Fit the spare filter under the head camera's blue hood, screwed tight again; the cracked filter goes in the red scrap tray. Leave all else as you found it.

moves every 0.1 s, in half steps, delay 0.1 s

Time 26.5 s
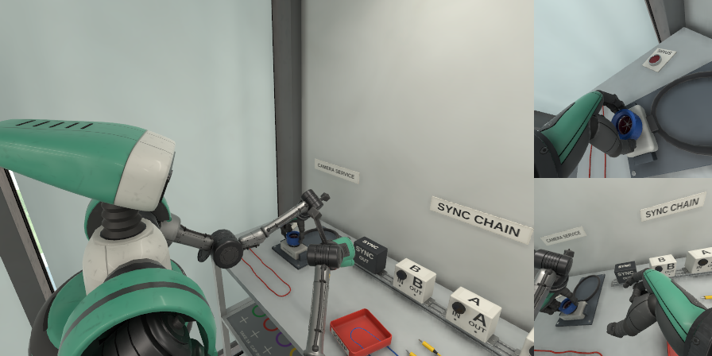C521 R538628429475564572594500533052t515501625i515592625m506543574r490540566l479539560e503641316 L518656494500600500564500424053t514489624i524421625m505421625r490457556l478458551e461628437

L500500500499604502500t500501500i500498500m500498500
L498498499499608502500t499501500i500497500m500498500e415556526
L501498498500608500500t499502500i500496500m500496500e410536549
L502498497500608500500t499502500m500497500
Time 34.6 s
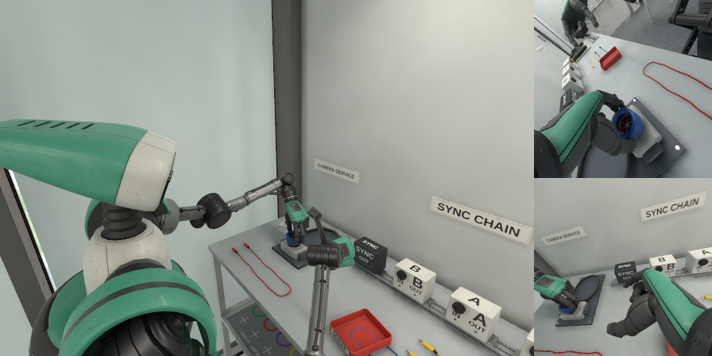C521 R538628429475564572594500533052t515501625i515592625m506543574r490540566l479539560e503641316 L519656494500600500461500592056t515487625i524416626m506417625r490460566l478461559e449611467

L498500499500422500500t503468493i499517498m500517496r500500497
L497498498501406498500t503465491i499518498m500517496r500500497l501500497
L497498498500392500500t504466491m500517496r500500497e422582474
L498498496500384500500t504470493i498516498m499515497r500500497l501500498
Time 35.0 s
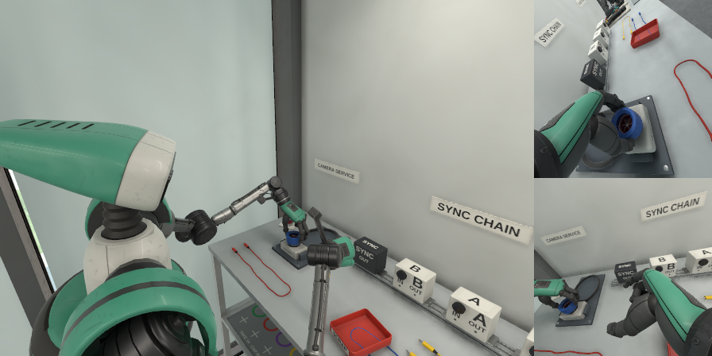C521 R538628429475564572594500533052t515501625i515592625m506543574r490540566l479539560e503641316 L519656495500600501416499554050t513485624i524419625m506421625r490460563l479461557e435627467

L500498496500382500500t505475495i498513498m499513497r500500497l500500498
L500498496500382500500t505481497i498510499m500511498r500500497l500500498e475550457
L502498497500382500500t505486498i499508499m500508498l500500498
L503500495502382501500t504490499i499506500m500506499r500499497l500499498
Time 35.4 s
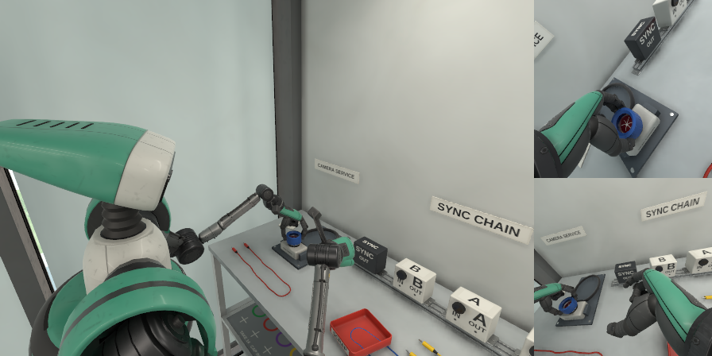C521 R537628429475564572594500533052t515501625i515592625m506543574r490540566l479539560e503641316 L518656494500600499405500469051t514485624i524419625m506421625r490460559l479461554e424640459

L503500495502382501500t503492499i499505499m500504499l500499498
L503498495502382501500t502489499m501505500
L504500498501382503500t503483498i499507499m501507499r499498499l500499499
L504500498501382503500t503478496i499510499m500509498
